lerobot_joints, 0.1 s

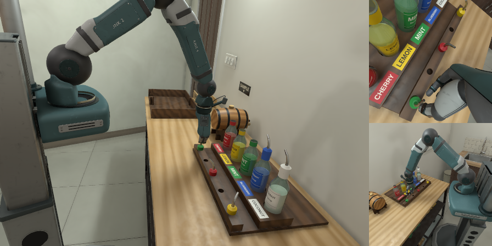R joints 10 43 109 28 116, 543 -59 114, 35 49 -80, -47 -65 -60, 9, tips 15 30 124, 15 64 125, 6 43 74. Torso joints 781. Base. Camera -22 -701 540, 53 75 -39, 83 -55 8
{"j1.pos": 9.7, "j2.pos": 43.3, "j3.pos": 108.9, "j4.pos": 27.9, "j5.pos": 115.8, "grip.pos": 9, "thumb_x.pos": 15.1, "thumb_y.pos": 29.8, "thumb_z.pos": 124.2, "index_x.pos": 15.4, "index_y.pos": 64.2, "index_z.pos": 125.3, "middle_x.pos": 6.2, "middle_y.pos": 43.2, "middle_z.pos": 74.3, "t1.pos": 780.6, "forward.pos": 0.0, "left.pos": 0.0, "turn_left.pos": 0.0}

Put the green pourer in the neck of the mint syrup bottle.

{"j1.pos": 8.7, "j2.pos": 45.4, "j3.pos": 107.6, "j4.pos": 27.1, "j5.pos": 115.8, "grip.pos": 9, "thumb_x.pos": 14.6, "thumb_y.pos": 30.5, "thumb_z.pos": 124.4, "index_x.pos": 15.3, "index_y.pos": 64.1, "index_z.pos": 125.2, "middle_x.pos": 6.1, "middle_y.pos": 43.3, "middle_z.pos": 74.5, "t1.pos": 780.6, "forward.pos": 0.0, "left.pos": 0.0, "turn_left.pos": 0.0}
